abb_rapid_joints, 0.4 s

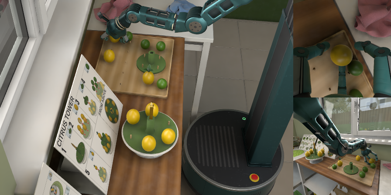R joints 14 33 60 2 -49 123, 639 -209 41, 15 -55 -82, -88 -45 15, 64, tips 0 -40 153, 35 20 152, -35 20 152. Torso joints 658. Base. Camera 504 1354 1320, -1 -68 -74, -100 -2 4
MoveAbsJ [13.7,32.7,59.9,2.3,-48.9,123.4], vmax, fine, tool0;
g_MoveTo 64.0;
Set_thumb [0.0,-40.4,152.6];
Set_index [35.0,20.2,152.3];
Set_middle [-34.8,20.1,152.2];
Set_torso [657.9];
Set_base [0.0,0.0,0.0];

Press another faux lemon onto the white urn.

MoveAbsJ [13.7,32.6,60.0,2.4,-49.0,123.3], vmax, fine, tool0;
g_MoveTo 39.6;
Set_thumb [0.0,-26.5,152.6];
Set_index [23.8,13.5,152.3];
Set_middle [-23.6,13.4,152.2];
Set_base [0.1,0.0,0.0];
